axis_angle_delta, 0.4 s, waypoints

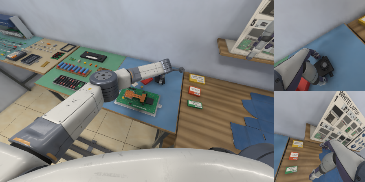R 411 -450 366, 0 0 -100, 62 -79 0, 96, tips 15 -12 123, 21 106 124, 4 106 125, -13 107 122, -28 104 102. L 618 -220 18, 0 0 -100, -99 17 0, 75, tips 15 -3 124, 23 -91 125, 6 -94 125, -10 -41 66, -22 -40 59. Base. Head -5 54. Camera 123 -7 563, 59 -5 -81, -9 -100 0

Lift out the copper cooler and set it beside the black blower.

right position: 0.0 0.0 0.0
left position: -2.1 2.5 3.2; rotation: -0.25 -0.03 -0.97 2.3; gripper: 4.7; thumb: 0.0 -1.4 0.0; index: 0.0 1.5 0.0; middle: 0.0 1.5 0.0; ring: 0.0 0.0 0.0; little: 0.1 0.1 0.1
base: 0.0 0.0 0.0
